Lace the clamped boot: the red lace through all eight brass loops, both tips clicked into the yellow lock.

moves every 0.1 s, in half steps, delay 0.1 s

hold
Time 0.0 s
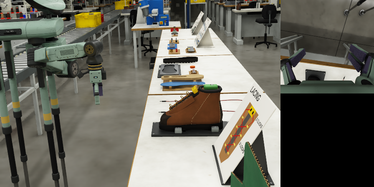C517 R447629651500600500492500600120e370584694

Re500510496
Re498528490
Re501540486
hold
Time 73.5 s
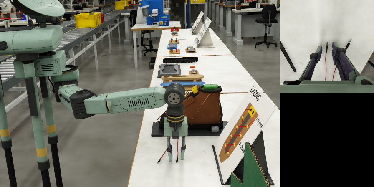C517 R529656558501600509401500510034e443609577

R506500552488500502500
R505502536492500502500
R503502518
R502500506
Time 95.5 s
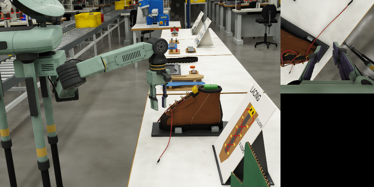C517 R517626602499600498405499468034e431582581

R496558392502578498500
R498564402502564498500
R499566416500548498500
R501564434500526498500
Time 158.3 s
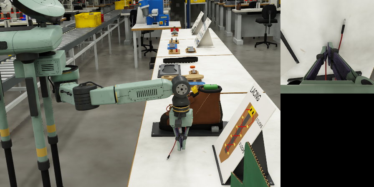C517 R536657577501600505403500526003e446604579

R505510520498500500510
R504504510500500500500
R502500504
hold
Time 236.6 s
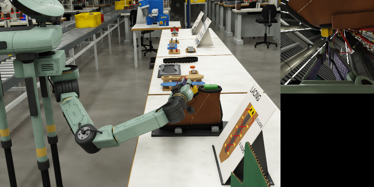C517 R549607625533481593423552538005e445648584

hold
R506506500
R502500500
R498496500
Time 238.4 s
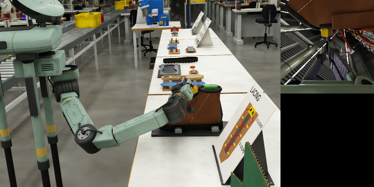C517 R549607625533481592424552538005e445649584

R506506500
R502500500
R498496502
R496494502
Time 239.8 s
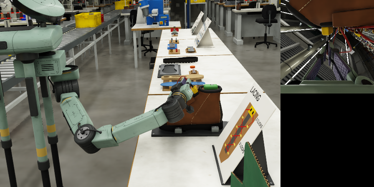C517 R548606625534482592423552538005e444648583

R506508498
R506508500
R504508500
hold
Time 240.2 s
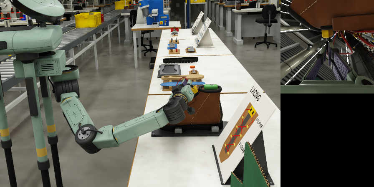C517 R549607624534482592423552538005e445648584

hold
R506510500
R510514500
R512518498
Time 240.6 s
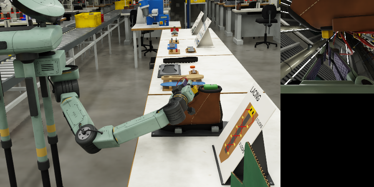C517 R550608625533481592424552538005e445649584

R512518498
R514520499
R516522499
hold
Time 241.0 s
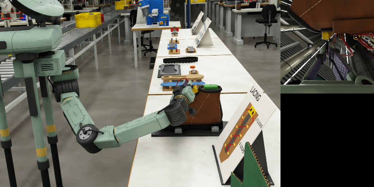C517 R550608624532480593424552538005e446649585

hold
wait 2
R510516498
R504508498
R502504500
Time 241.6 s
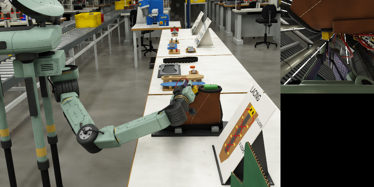C517 R550608624532480593424552538005e446649585

R500502500
hold
R500502498
hold
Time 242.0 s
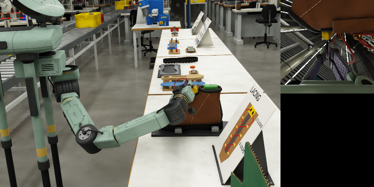C517 R550608625534482592424552538005e445649584

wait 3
R504506498
R506510498
R510514498
R514520499
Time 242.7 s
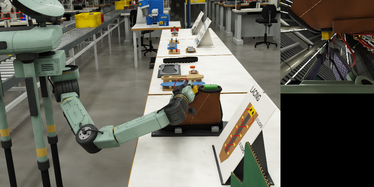C517 R550608625533482592423552538005e446649584

R518524499
R520528499
R520528497
R516522497
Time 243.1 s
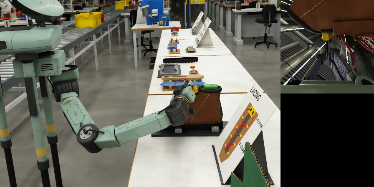C517 R551609625532481593424552538005e447649585

hold
hold
hold
hold
R508512496
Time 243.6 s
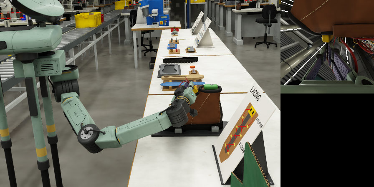C517 R551609625532480593423552538005e447649585

R502504498
R500500498
R498498498
hold
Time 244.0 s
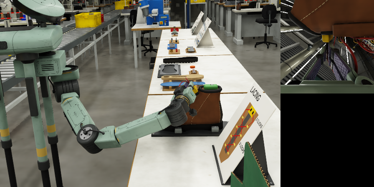C517 R551609625533482592423552538005e446649585

R498498498
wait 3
R500500496500500500510
hold
hold
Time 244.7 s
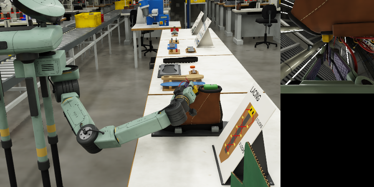C517 R551609625534482592423552538005e446649584

hold
hold
R496500496
R492500488
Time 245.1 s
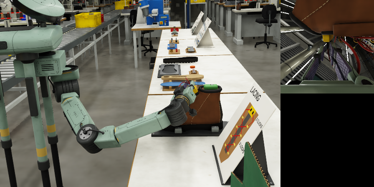C517 R551609624534482592423552538016e446649584

R487500477
R481500467498500502500
R476500459488502508500
R472498453475502513540
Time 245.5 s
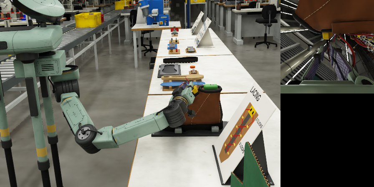C517 R549609620534483592423551538016e444648583

R464494447461504523540
R454492444447506530540
R440480450441508532540
R428470455437508534540
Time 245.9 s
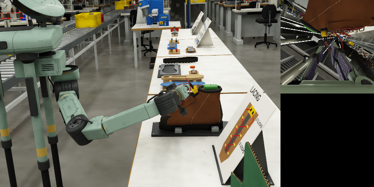C517 R541608609537512592417549527027e437632576

R420464459437508536535
R415462463437508536500
R415460465439506534500
R421460467443506532500
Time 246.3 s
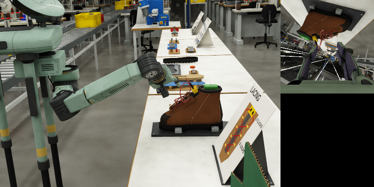C517 R525602600534559573408537513062e425605573

R437468474453504526500
R457480482467504519500
R478490489484502509500
hold
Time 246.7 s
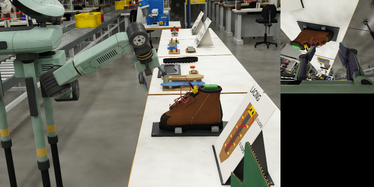C517 R512595594524585547403523507071e419585577

R500500500500498502500
hold
hold
hold
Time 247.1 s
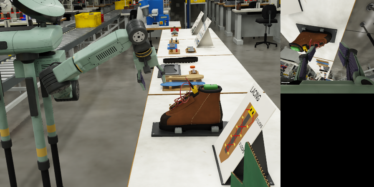C517 R511594593522587545402521506071e419583578

hold
hold
hold
hold
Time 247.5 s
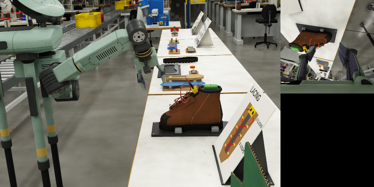C517 R511594593522587545402521506071e419583578

hold
hold
hold
hold
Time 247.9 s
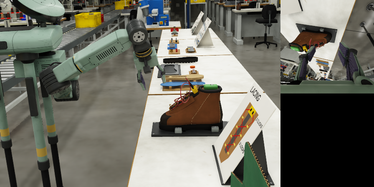C517 R511594593522587545402521506071e419583578

done
